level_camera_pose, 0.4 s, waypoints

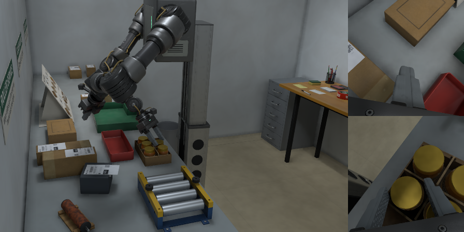R -46 699 1509, 57 78 -26, -42 0 -91, 56. L -394 596 1523, -46 81 35, 61 0 79, 0. Base. Camera 1570, 1 35 94, 100 -4 0
R489675627557578474458500409056 L402649631454581535561500579000 B500500500

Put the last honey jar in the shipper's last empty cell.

R489669627557578474458500409056
